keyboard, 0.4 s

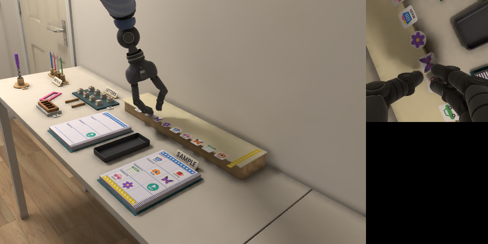R -81 491 1099, 34 94 -6, -92 32 -22, 11, tips 0 -17 177, 15 16 178, -15 16 179. Camera 530, 2 44 90, 100 -5 0

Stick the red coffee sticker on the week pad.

> d1 f13 w1 k1 j1
